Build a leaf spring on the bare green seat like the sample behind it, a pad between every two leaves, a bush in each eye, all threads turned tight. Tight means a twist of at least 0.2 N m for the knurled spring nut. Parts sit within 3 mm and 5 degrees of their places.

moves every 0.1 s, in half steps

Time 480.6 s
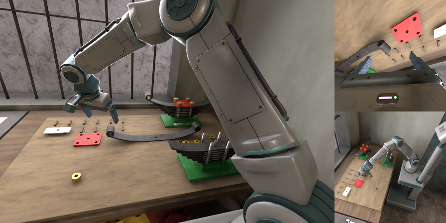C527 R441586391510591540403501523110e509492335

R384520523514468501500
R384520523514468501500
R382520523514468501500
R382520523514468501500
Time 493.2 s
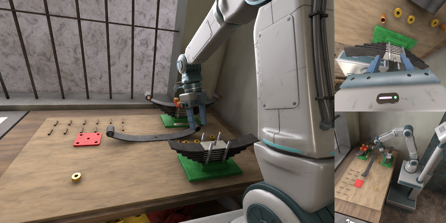C527 R537578379528591470572501569058e541475326

R455540533511462511500
R455540533511462511500
R453540532509462513500
R453540530509464513500
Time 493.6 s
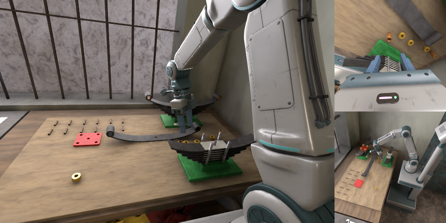C527 R528587385527595483551501586058e538477329

R455540533507464515500
R453538532507464515500
R453538532505464514500
R451538530505462514500
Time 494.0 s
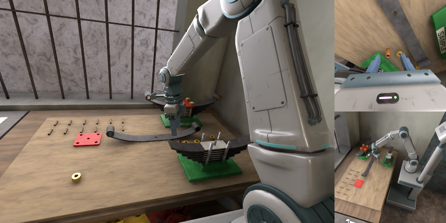C527 R518595392520598493528501596058e536480334

R451540530505462514500
R451540530503464516500
R453540530503464516500
R454538528501464516500
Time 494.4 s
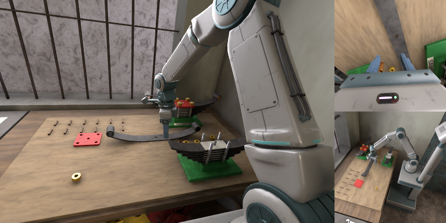C527 R509603399511599499501500600058e535485341

R454536526501464514500
R458532525499468512500
R464528519499474510500
R473522516499480510500
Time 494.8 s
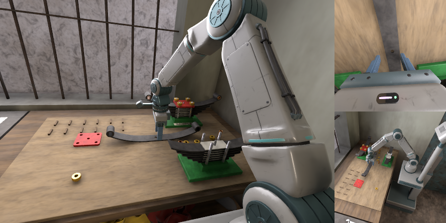C527 R501609403503600500480500598058e535490348

R481516511499486508500
R489508507500492504500
R496504502500496502500
R498500500
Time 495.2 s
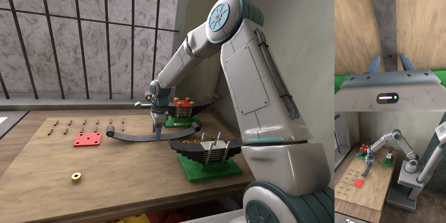C527 R499611405500600500475500597058e535493351

hold
hold
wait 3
R500508498
R500514498
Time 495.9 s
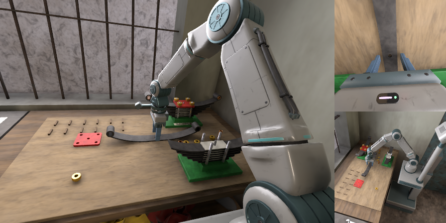C527 R498611405500600500475500597058e536493351

R500516498
R500512500
R500508500
hold
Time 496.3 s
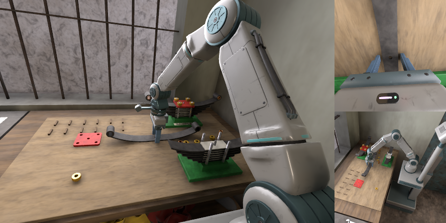C527 R498614404500600500475500597058e535494352

hold
R500500500500500500476
hold
hold
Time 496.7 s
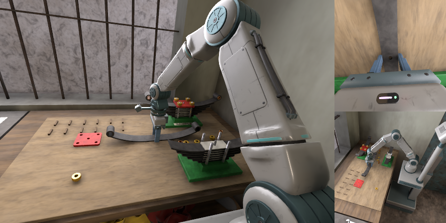C527 R498614404500600500475500597044e535494352

hold
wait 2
R500480500
R502456498
R510422495
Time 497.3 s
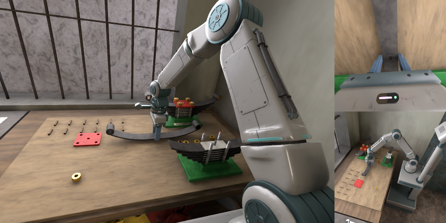C527 R499610404500600500475500597045e536493351

R521392486
R540388473
R557400462
R574422452
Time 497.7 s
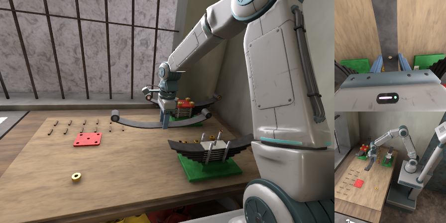C527 R507590398499600500474500597045e543481338

R582434448
R587442445
R589446443
R591448443
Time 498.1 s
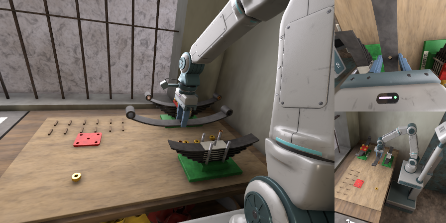C527 R525580387499600500474500597045e551472321

R591448443500500498500
R589446443
R589448441
R587460443
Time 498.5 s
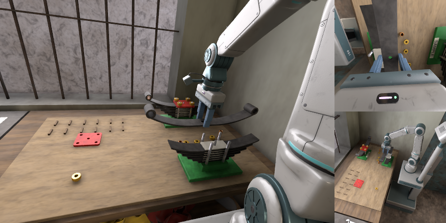C527 R542571374499600500474500596045e554466302

R582478448
R561508463
R538530479
R517536491
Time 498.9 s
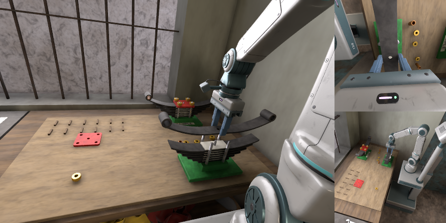C527 R553575367500600500474500597045e554465294

R506524496
R502508498
hold
hold
hold
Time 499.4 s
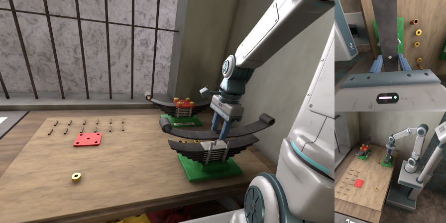C527 R553577367500600500474500597045e555465297

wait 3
R500502498
R498510498
R498516498
R500516500
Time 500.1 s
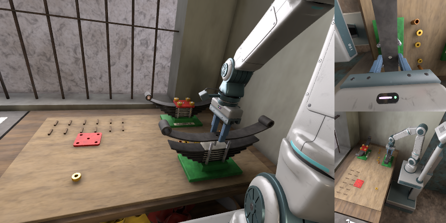C527 R553580367500600500474500597045e555466298

R500518500
R500518500
R500516498
R500514498
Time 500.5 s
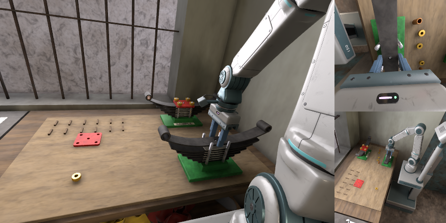C527 R553585367500600500474500597045e556466303

R500512498
R500510500
hold
hold
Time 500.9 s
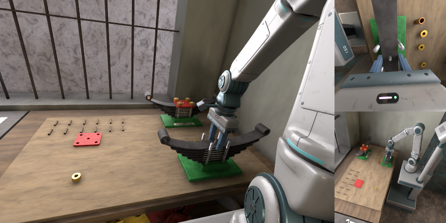C527 R553588367499600500474500597045e556467305

hold
hold
hold
R500500500500500500510
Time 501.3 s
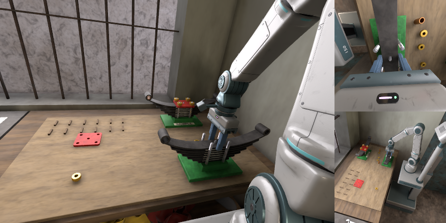C527 R553589367500600500474500597045e556467305

R500500500500500500508
hold
hold
R500490498
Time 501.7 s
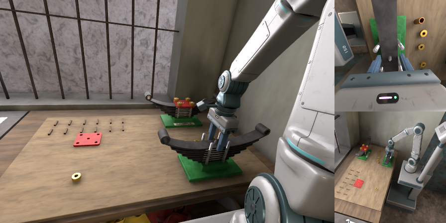C527 R553589367500600500474500597053e556467305

R500470498
R500442500
R500416500
R492398501
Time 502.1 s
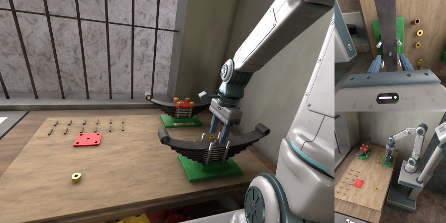C527 R553578367500600500474500597053e555465297

R478392502
R451410506
R421440514
R398474518
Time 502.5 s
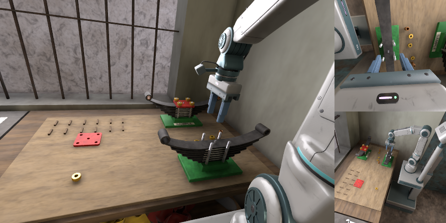C527 R544560369500600500474500597053e553465288

R390502519498502500500
R388520519500502500540
R388526519500502502540
R386526519500502502540
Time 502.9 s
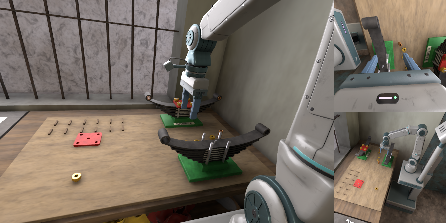C527 R521562373500600500475500597089e551466299

R388524519
R388526519
R388526519
R388526519
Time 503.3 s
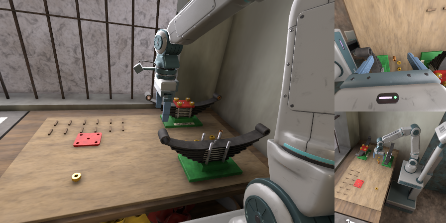C527 R498567377500600499476501597098e546470315

R388524519502502500500
R388524519
R388524517
R390526519500502502500
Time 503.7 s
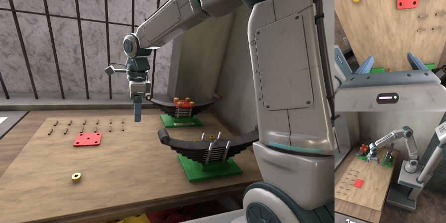C527 R476572382501600500477500597098e535477329

R390526519
R390526519
R388524519
R388526519500502500500
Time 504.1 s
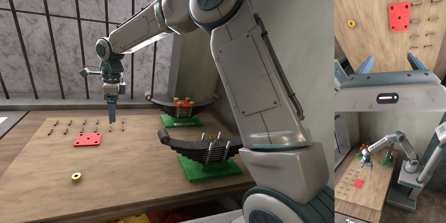C527 R453578386500600500478500597098e521488339

R388528517
R396540516
R409558515
R431578512
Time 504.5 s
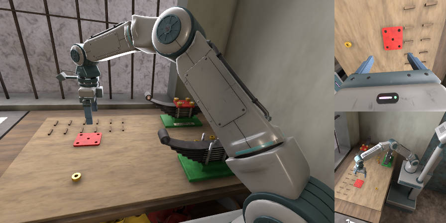C527 R432586390501600499479501598098e504505345

R459594509
R482592505
R496580504
R500560502
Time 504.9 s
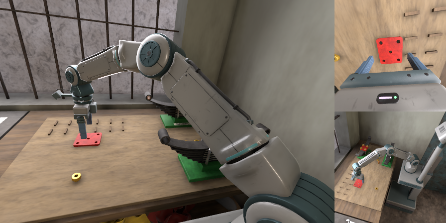C527 R426604391500600499479501598098e497517348

R502542500
R502522500
hold
hold
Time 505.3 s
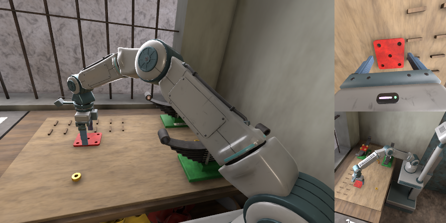C527 R426610391500600500479500598098e496519349

hold
hold
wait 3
R500508498
R500518498
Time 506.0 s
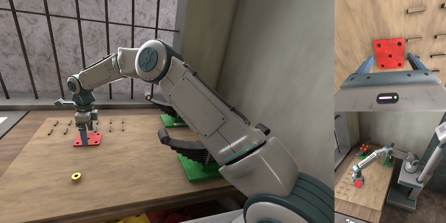C527 R426611391500600500479500598098e496519349

R502522500
R500516500
R500508500
hold
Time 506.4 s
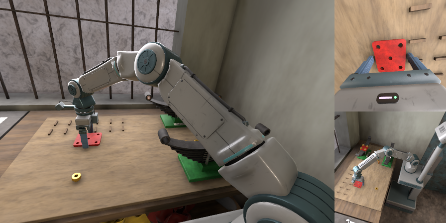C527 R426614391500600500479500598098e496520350

hold
R502500500500502500476
hold
R500500500
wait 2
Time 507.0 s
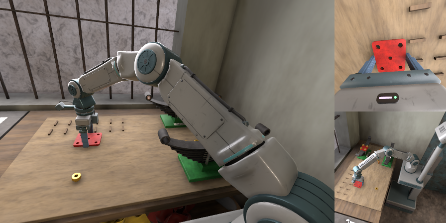C527 R426614391500600500480500598086e496520350

hold
R500480500
R502458500
R506424498
R516400497
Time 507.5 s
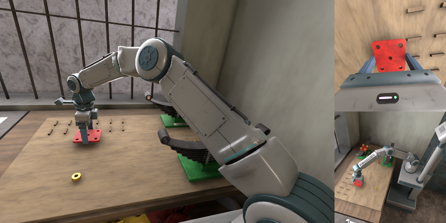C527 R427607391500600500479500598086e497517349

R535392495
R553400490500498500500
R573416486
R587432485
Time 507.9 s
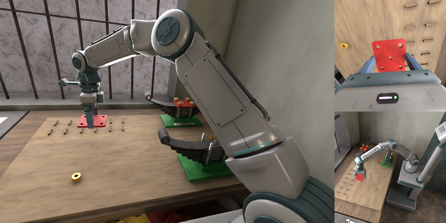C527 R436588389500600500479500598086e507501345

R600448484
R606458482
R610466481500498500500
R610468481
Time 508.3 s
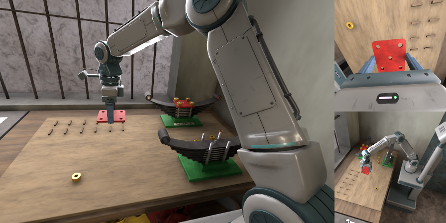C527 R457579385500600500478500598086e523486338

R608468481
R608466483
R608466483500498498500
R608466483
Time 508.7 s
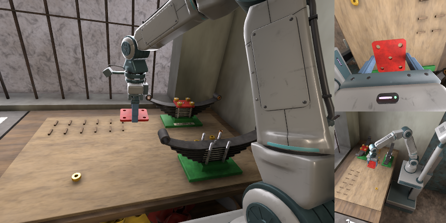C527 R479573381500600500477500597086e537476327

R608468483
R608468483
R608466483
R608466483
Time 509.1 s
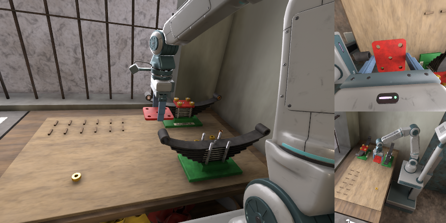C527 R501567377500600500477500597086e547469312

R608466481500498500500
R608468481
R608466483
R606468482
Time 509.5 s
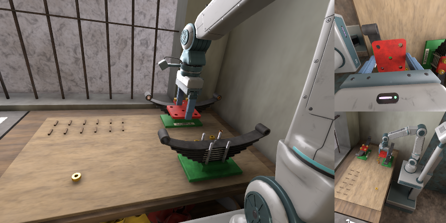C527 R523561373500600500476499597086e551466297

R608468483498498498500
R608472483
R604496484
R593524485500500500500
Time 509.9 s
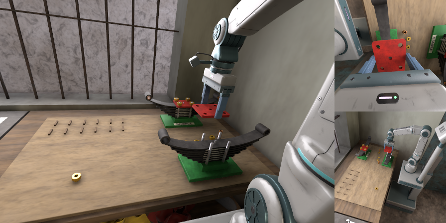C527 R544556368500600500475500597086e553465287

R563560491
R532580497
R510580499
R502566500
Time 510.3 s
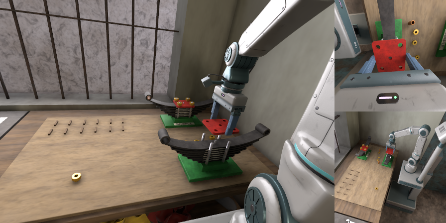C527 R553571367500600500475500597086e554465292

R500544500
R498528500
hold
hold
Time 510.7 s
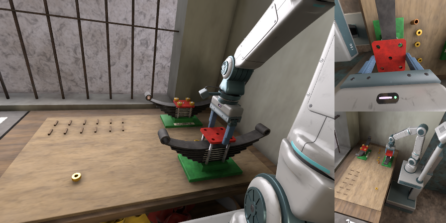C527 R553578367500600500475500597086e555465297

hold
hold
R500498500
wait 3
R500506500
R502514500
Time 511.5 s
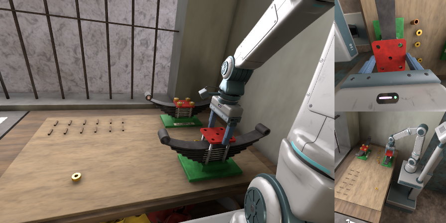C527 R553579367500600500475500597086e555466297

R502520500
R500520500
R500522498
R500522500
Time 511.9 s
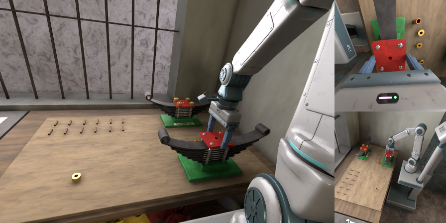C527 R553584367500600500475500597086e555466301

R500518500
R500512500
R500506498
hold
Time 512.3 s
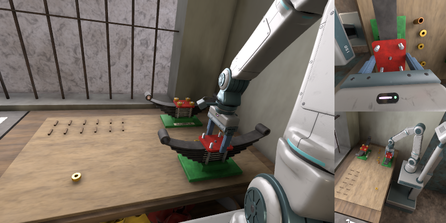C527 R553587367500600500475500597086e556466304

hold
R500496500
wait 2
R500498500
R500500500500500500510
R500500500500500500508
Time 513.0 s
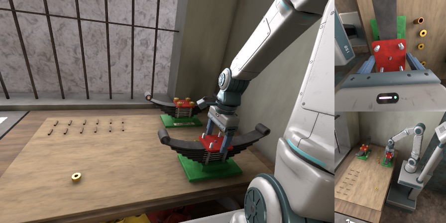C527 R553587367500600500475500597095e556466304

hold
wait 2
R500488500
R500470500
R499446510500498500500
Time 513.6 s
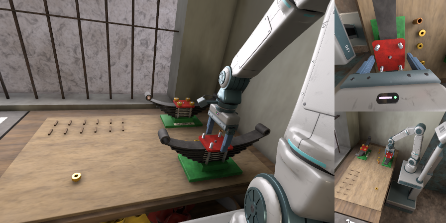C527 R553584367500600500475500597094e555466302

R496426524
R490430549500498500500
R484448575500498500500
R480480595500496500500
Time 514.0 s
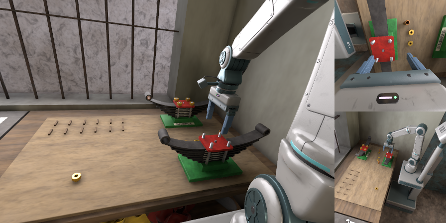C527 R551571376500600500473500596094e555466301

R478506603500496500460
R480536595500498500460
R483558585500498500463
R487582559
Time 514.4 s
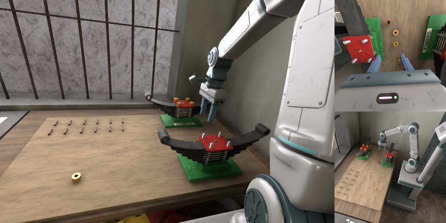C527 R548577395500600499471501596048e556471321

R491596535
R497600514
R500596504
R500584500502500500500
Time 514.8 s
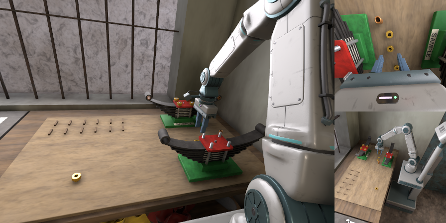C527 R547596400500600499471501596039e556479336

R500568500
R500550498
R500532498
R502516500
